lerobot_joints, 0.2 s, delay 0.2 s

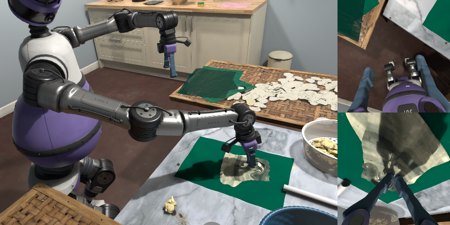R joints 71 31 -72 36 69 -67 -164, 697 -424 20, 25 -6 -97, 20 98 -1, 2. L joints 99 6 -86 73 97 -97 68, 513 -11 253, 0 0 -100, 0 -100 0, 100. Torso joints 150. Camera 260 -1043 687, 19 83 -52, 96 -26 -6
{"right_j1.pos": 70.7, "right_j2.pos": 30.7, "right_j3.pos": -71.8, "right_j4.pos": 35.8, "right_j5.pos": 69.0, "right_j6.pos": -67.4, "right_j7.pos": -163.8, "right_grip.pos": 2, "left_j1.pos": 99.2, "left_j2.pos": 6.1, "left_j3.pos": -86.4, "left_j4.pos": 73.3, "left_j5.pos": 97.5, "left_j6.pos": -97.0, "left_j7.pos": 68.0, "left_grip.pos": 100, "t1.pos": 150.2}

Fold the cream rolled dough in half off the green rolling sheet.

{"right_j1.pos": 71.1, "right_j2.pos": 30.9, "right_j3.pos": -71.3, "right_j4.pos": 36.3, "right_j5.pos": 68.5, "right_j6.pos": -67.5, "right_j7.pos": -159.7, "right_grip.pos": 0, "left_j1.pos": 99.2, "left_j2.pos": 6.1, "left_j3.pos": -86.4, "left_j4.pos": 73.3, "left_j5.pos": 97.5, "left_j6.pos": -97.0, "left_j7.pos": 68.0, "left_grip.pos": 100, "t1.pos": 150.3}
